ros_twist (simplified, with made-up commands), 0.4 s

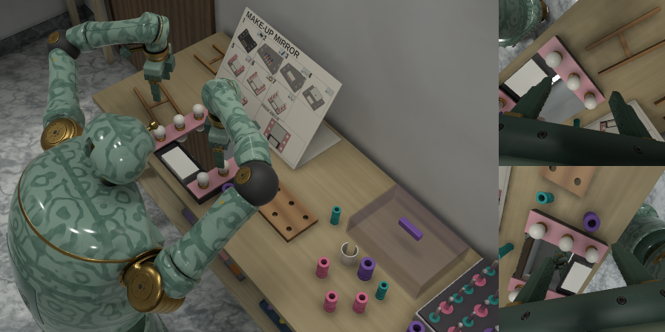R 476 38 191, 0 -1 -100, -71 -70 0, 80. L 451 338 190, -1 0 -100, 71 71 0, 80. Base. Camera -25 -841 1438, 34 51 -79, 84 -55 0

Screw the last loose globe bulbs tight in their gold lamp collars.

finished: true
